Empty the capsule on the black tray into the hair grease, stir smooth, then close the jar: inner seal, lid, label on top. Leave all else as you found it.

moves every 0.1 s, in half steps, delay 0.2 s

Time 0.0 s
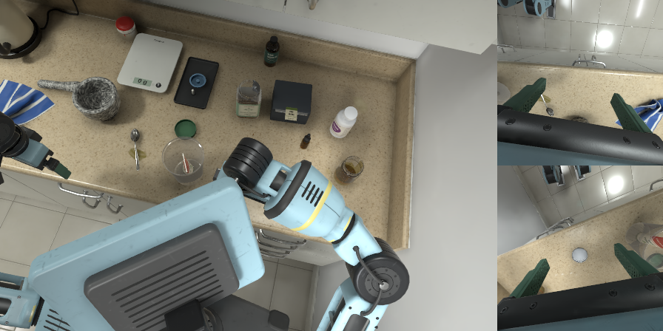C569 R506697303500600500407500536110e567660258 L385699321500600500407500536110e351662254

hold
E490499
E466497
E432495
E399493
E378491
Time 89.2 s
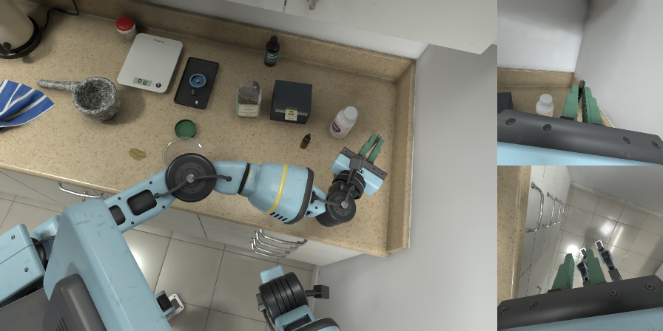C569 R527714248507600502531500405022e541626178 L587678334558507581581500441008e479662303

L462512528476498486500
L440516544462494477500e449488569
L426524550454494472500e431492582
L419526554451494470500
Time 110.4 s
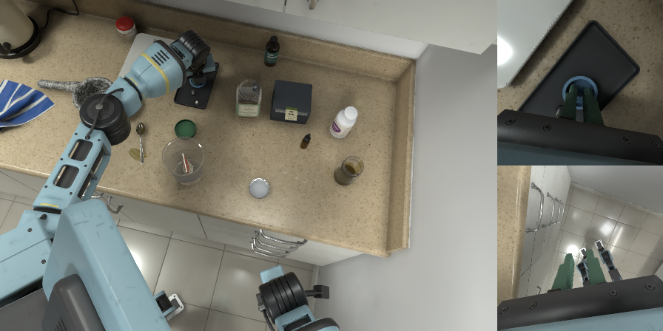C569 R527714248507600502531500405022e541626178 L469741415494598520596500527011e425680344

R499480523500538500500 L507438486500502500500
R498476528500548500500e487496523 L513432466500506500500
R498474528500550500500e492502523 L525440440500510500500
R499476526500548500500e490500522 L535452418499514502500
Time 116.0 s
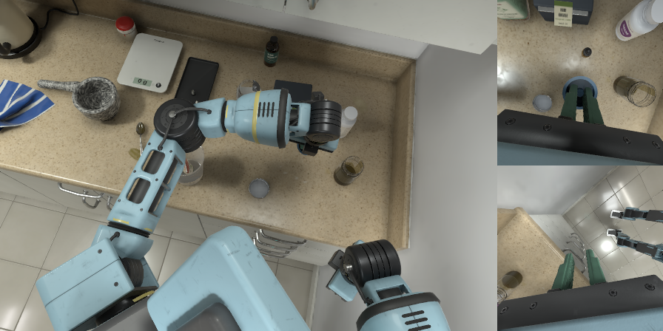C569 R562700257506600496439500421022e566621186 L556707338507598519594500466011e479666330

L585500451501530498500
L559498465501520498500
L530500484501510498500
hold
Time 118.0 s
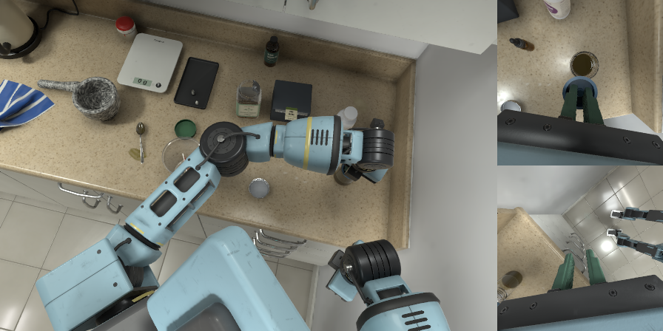C569 R562700257506600496439500421022e566621186 L579707325512598517581500442011e496665319

hold
hold
hold
hold
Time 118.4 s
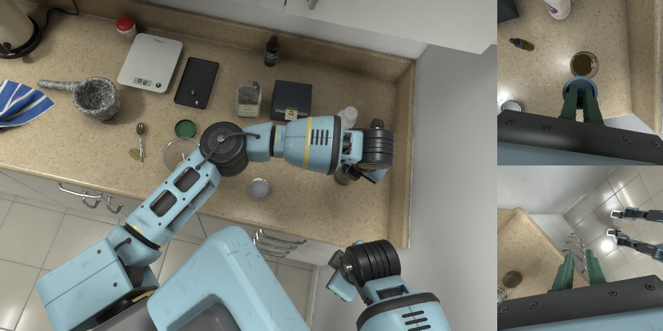C569 R562700257506600496439500421022e566621186 L579707325512598517581500442011e496665319

hold
hold
hold
hold
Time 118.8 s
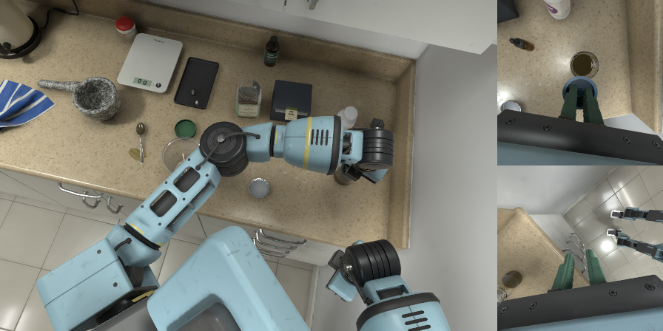C569 R562700257506600496439500421022e566621186 L579707325512598517581500442011e496665319

hold
hold
hold
hold
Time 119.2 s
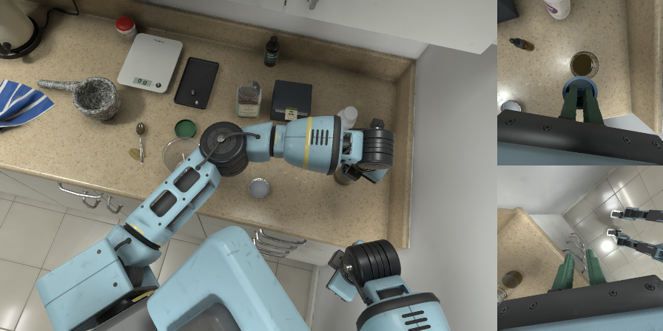C569 R562700257506600496439500421022e566621186 L579707325512598517581500442011e496665319

hold
hold
hold
hold
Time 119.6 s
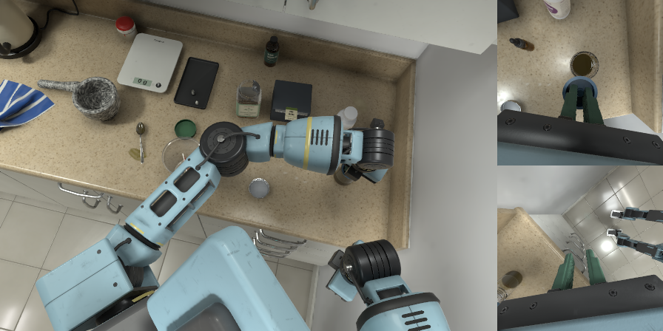C569 R562700257506600496439500421022e566621186 L579707325512598517581500442011e496665319

hold
hold
hold
hold
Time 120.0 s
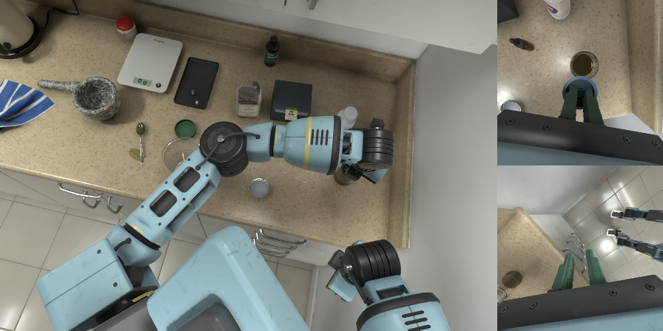C569 R562700257506600496439500421022e566621186 L579707325512598517581500442011e496665319

hold
hold
hold
hold
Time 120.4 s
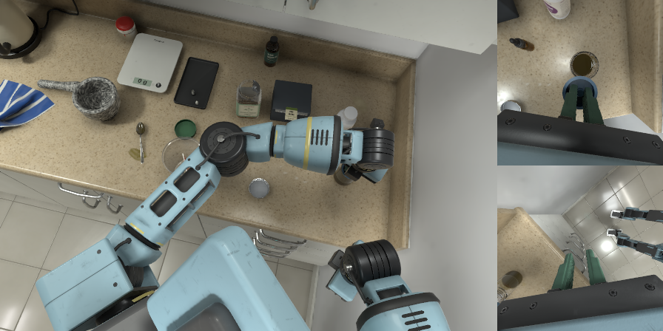C569 R562700257506600496439500421022e566621186 L579707325512598517581500442011e496665319

hold
hold
hold
hold
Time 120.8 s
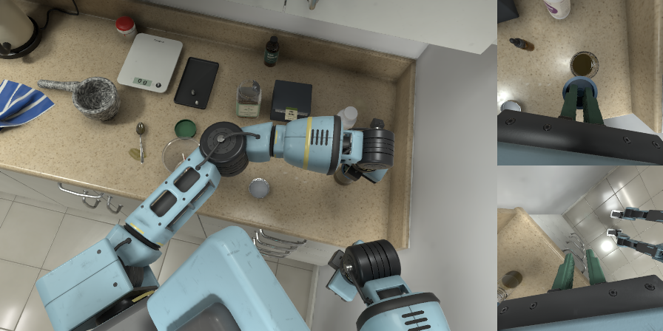C569 R562700257506600496439500421022e566621186 L579707325512598517581500442011e496665319

hold
hold
hold
hold
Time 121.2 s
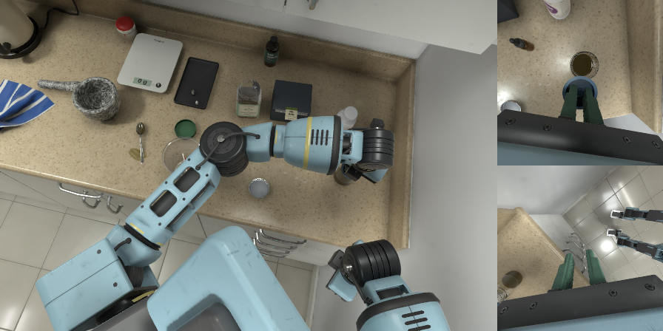C569 R562700257506600496439500421022e566621186 L579707325512598517581500442011e496665319

hold
hold
hold
hold
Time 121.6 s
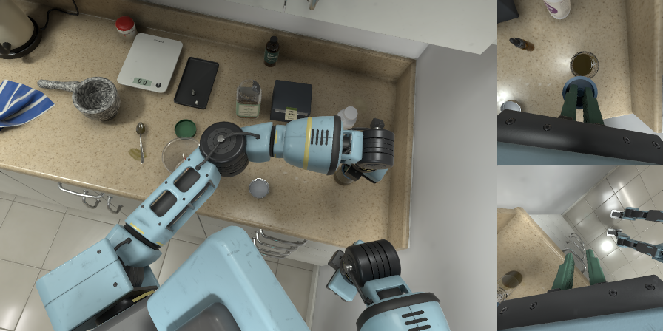C569 R562700257506600496439500421022e566621186 L579707325512598517581500442011e496665319

hold
hold
hold
hold
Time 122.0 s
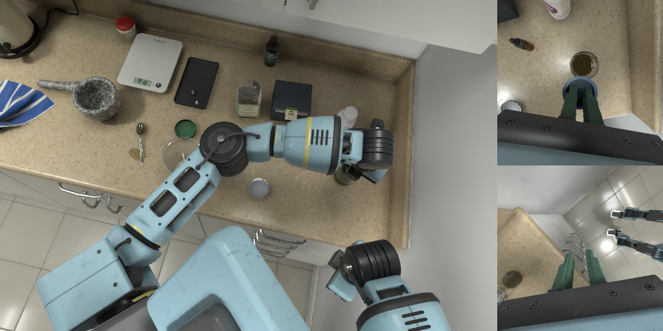C569 R562700257506600496439500421022e566621186 L579707325512598517581500442011e496665319

hold
hold
hold
hold
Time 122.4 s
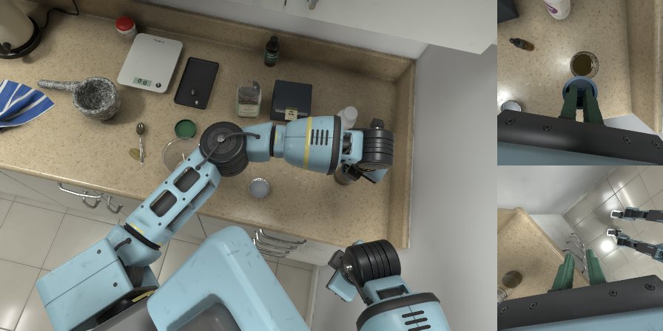C569 R562700257506600496439500421022e566621186 L579707325512598517581500442011e496665319

hold
hold
hold
hold
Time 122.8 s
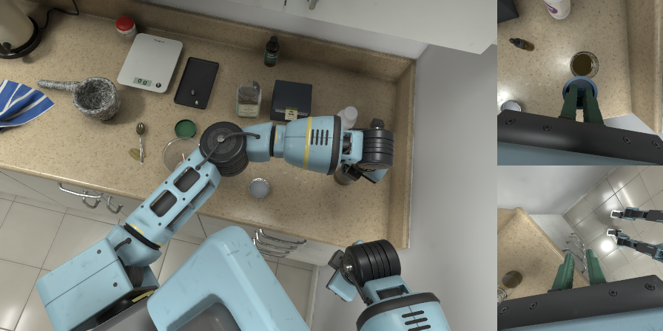C569 R562700257506600496439500421022e566621186 L579707325512598517581500442011e496665319

hold
hold
hold
hold
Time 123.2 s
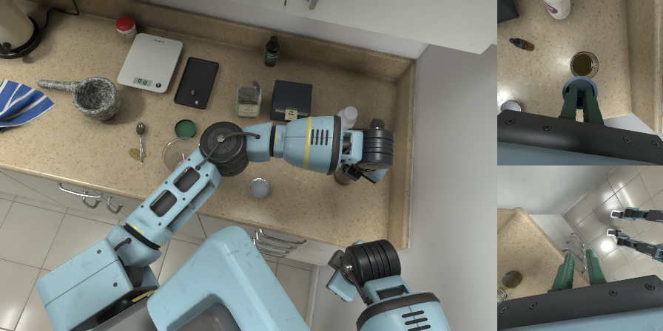C569 R562700257506600496439500421022e566621186 L579707325512598517581500442011e496665319

hold
hold
hold
hold
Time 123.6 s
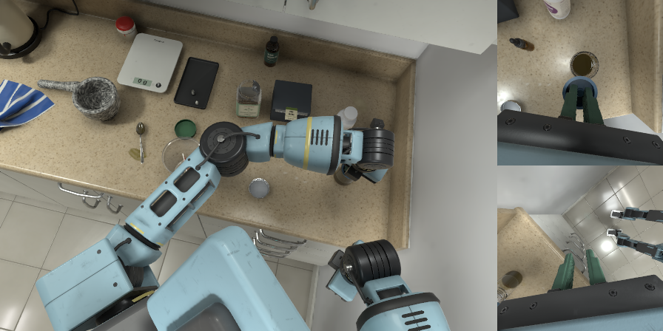C569 R562700257506600496439500421022e566621186 L579707325512598517581500442011e496665319

hold
hold
hold
hold
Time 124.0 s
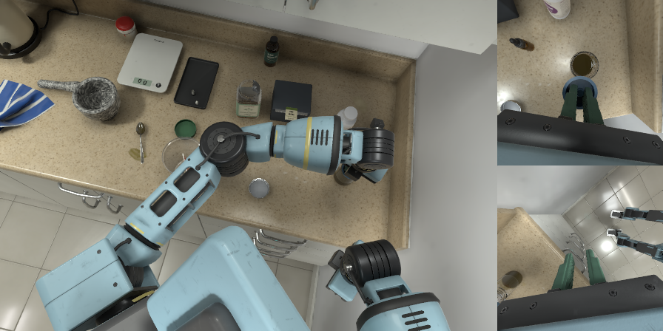C569 R562700257506600496439500421022e566621186 L579707325512598517581500442011e496665319

hold
hold
hold
hold
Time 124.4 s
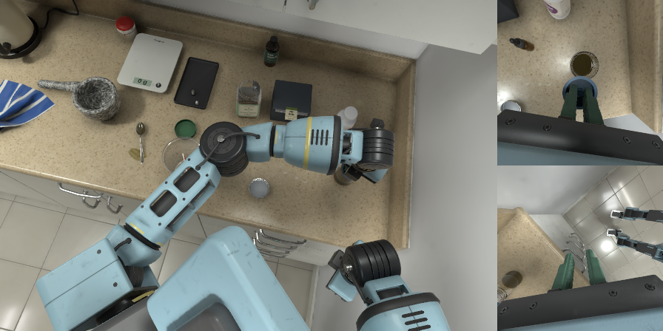C569 R562700257506600496439500421022e566621186 L579707325512598517581500442011e496665319

hold
hold
hold
hold
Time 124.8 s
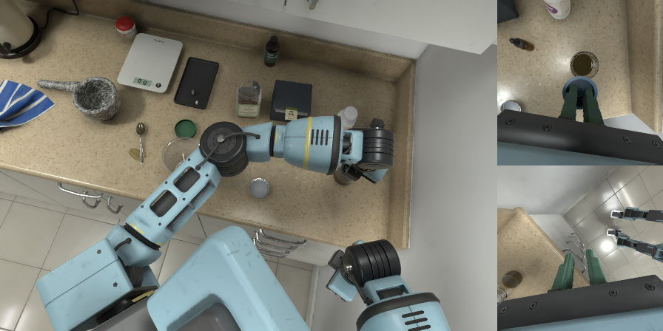C569 R562700257506600496439500421022e566621186 L579707325512598517581500442011e496665319

hold
hold
hold
hold
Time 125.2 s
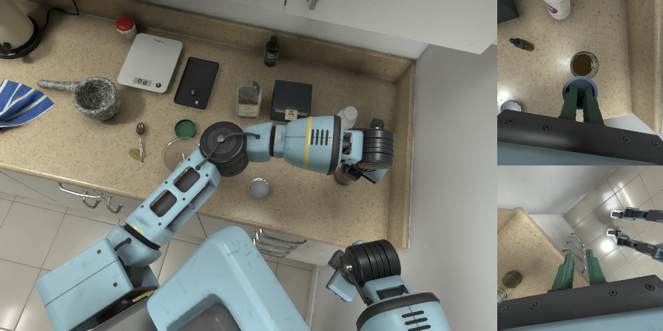C569 R562700257506600496439500421022e566621186 L579707325512598517581500442011e496665319

hold
hold
hold
hold
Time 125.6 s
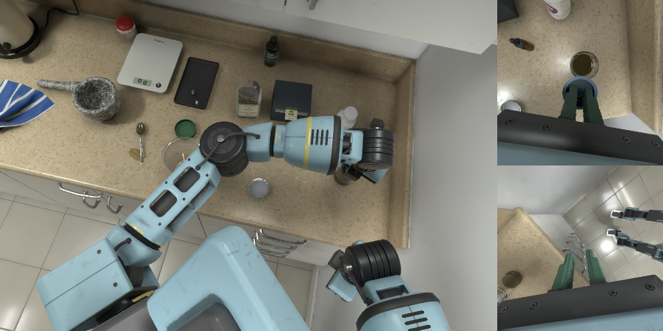C569 R562700257506600496439500421022e566621186 L579707325512598517581500442011e496665319

hold
hold
hold
hold
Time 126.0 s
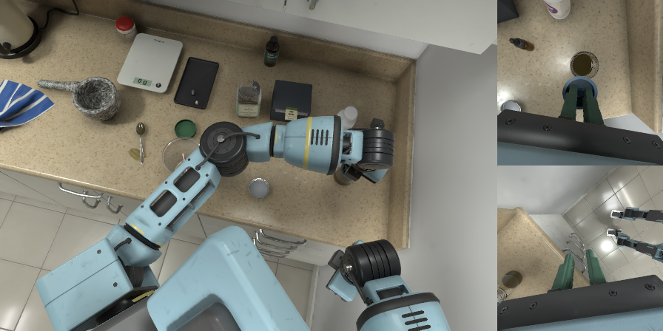C569 R562700257506600496439500421022e566621186 L579707325512598517581500442011e496665319

hold
hold
hold
hold
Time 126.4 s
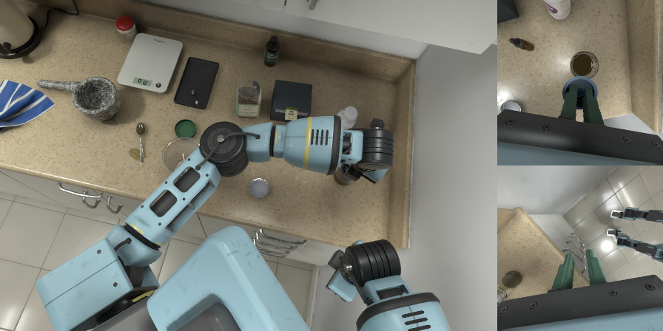C569 R562700257506600496439500421022e566621186 L579707325512598517581500442011e496665319

hold
hold
hold
hold
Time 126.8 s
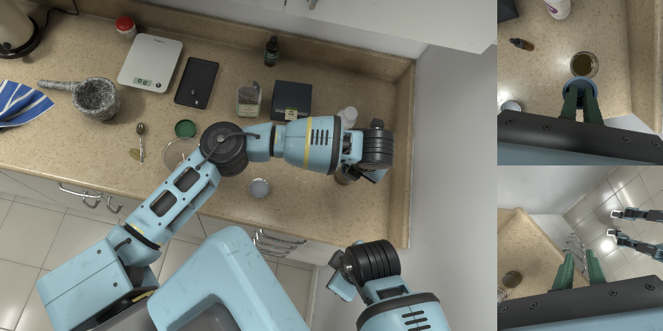C569 R562700257506600496439500421022e566621186 L579707325512598517581500442011e496665319

hold
hold
hold
hold
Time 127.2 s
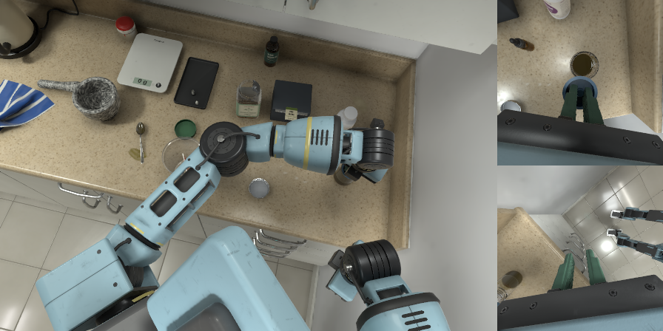C569 R562700257506600496439500421022e566621186 L579707325512598517581500442011e496665319

hold
hold
hold
hold
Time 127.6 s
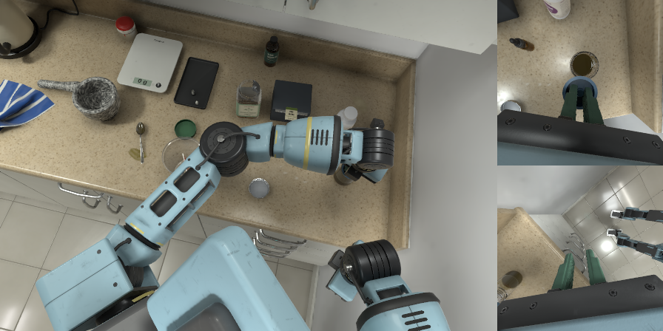C569 R562700257506600496439500421022e566621186 L579707325512598517581500442011e496665319

hold
hold
hold
hold
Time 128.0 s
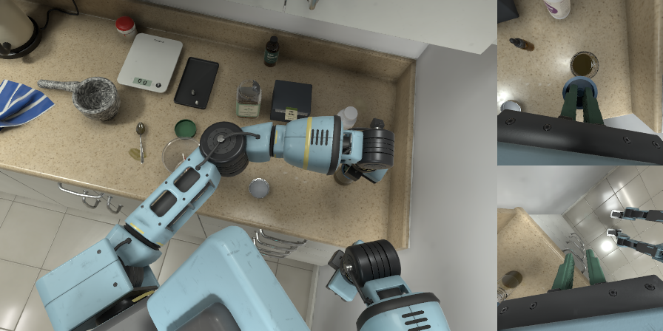C569 R562700257506600496439500421022e566621186 L579707325512598517581500442011e496665319

hold
hold
hold
hold
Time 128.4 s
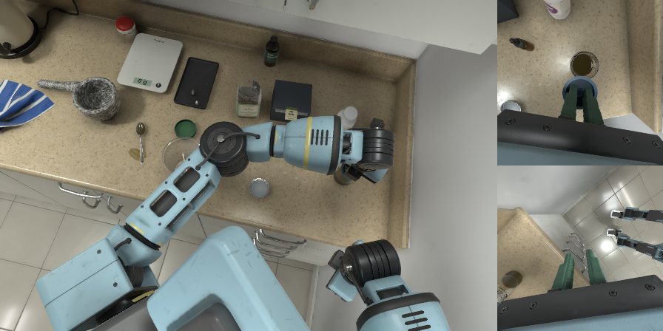C569 R562700257506600496439500421022e566621186 L579707325512598517581500442011e496665319

L509504511
L519510525
L529518536
L534524539
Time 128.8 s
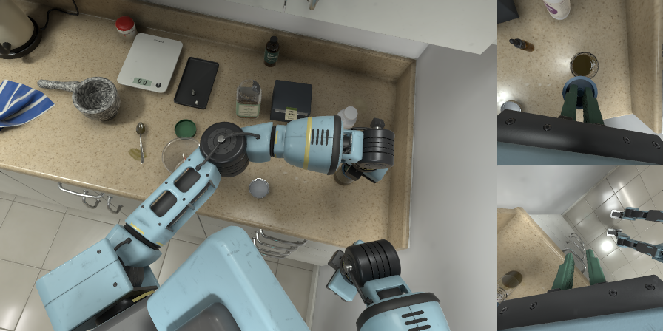C569 R562700257506600496439500421022e566621186 L580707326512598517581500442011e498665318

L523528527
L509528511500500500500
L502520504
L502512501
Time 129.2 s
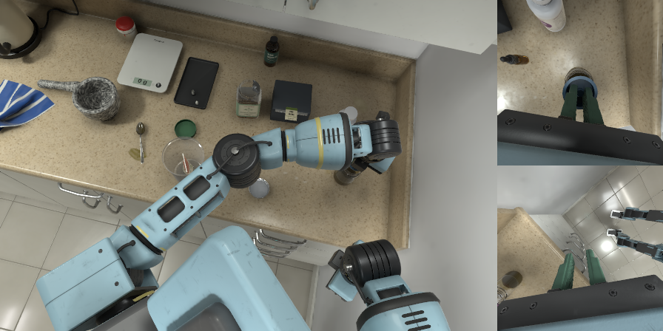C569 R562700257506600496439500421022e566621186 L586713333512598517581500442011e503668313

L500506500
hold
hold
hold
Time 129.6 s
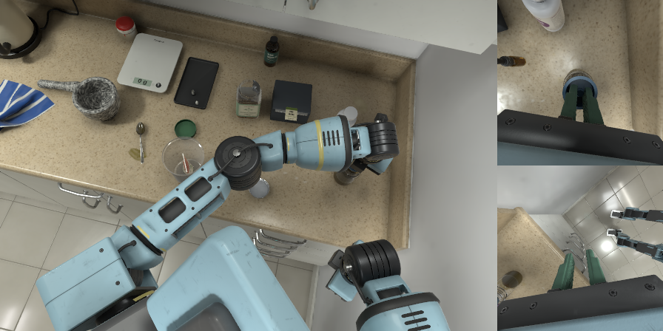C569 R562700257506600496439500421022e566621186 L586715333512598517581500442011e503669313

hold
hold
hold
hold
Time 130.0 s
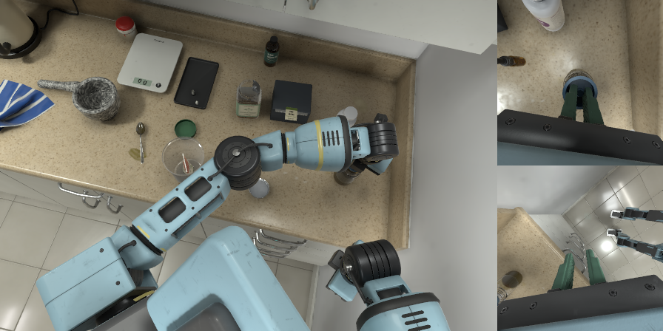C569 R562700257506600496439500421022e566621186 L586715333512598517581500442011e503669313

hold
hold
hold
L500502500
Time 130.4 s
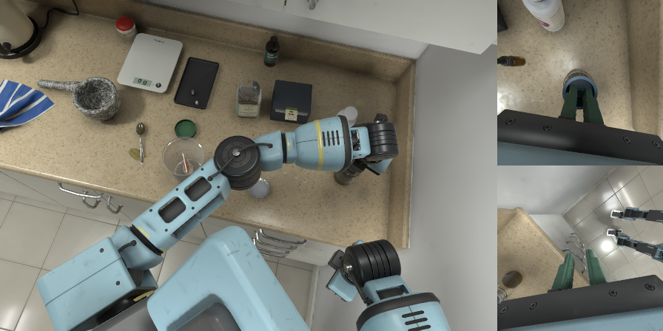C569 R562700257506600496439500421022e566621186 L586715333512598517581500442011e503669313

L499504502
L499508502
L500510500
L500510500
